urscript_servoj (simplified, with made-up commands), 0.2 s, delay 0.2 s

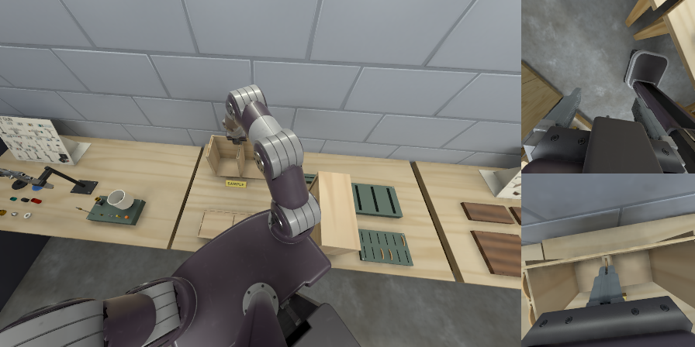R joints 7 43 31 73 -32 20 -120, 564 -292 1014, 26 -21 -94, -63 -78 0, 2. L joints 81 8 36 118 0 18 -81, 105 463 1079, 0 0 -100, 1 -100 0, 94. Torso joints 879. Base. Head -34 60. Camera -3 -36 1738, 41 -28 -87, -57 -82 0
right: servoj([0.1261, 0.7427, 0.5419, 1.2677, -0.5511, 0.3431, -2.0886])
right: rq_move(248)
left: servoj([1.4138, 0.1468, 0.6222, 2.0524, 0.0065, 0.3190, -1.4138])
left: rq_move(0)
set_torso([0.879])
set_base([0.000, 0.000, 0.0000])
set_head([-0.6009, 1.0496])

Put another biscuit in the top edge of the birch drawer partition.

right: servoj([0.1281, 0.7791, 0.5551, 1.2377, -0.5791, 0.3261, -2.0612])
right: rq_move(254)
left: servoj([1.4080, 0.1442, 0.6219, 2.0547, 0.0024, 0.3192, -1.4040])
set_base([0.000, 0.000, -0.0001])
